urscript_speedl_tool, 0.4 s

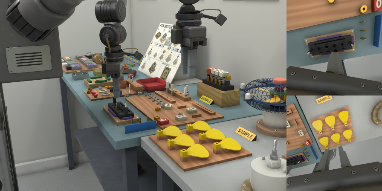R 116 200 901, 0 100 0, 30 0 -95, 26. L -105 335 1173, 0 100 0, -5 0 -100, 0. Base. Camera 1274, -1 28 96, 100 3 0

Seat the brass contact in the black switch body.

speedl(in_tool([0.000, 0.000, 0.000, 0.00, 0.00, 0.00]), a=5) # right
rq_move(196) # right
speedl(in_tool([-0.006, 0.016, 0.014, 0.01, -0.01, -0.83]), a=5) # left
rq_move(255) # left
set_base([0.000, 0.000, 0.000])
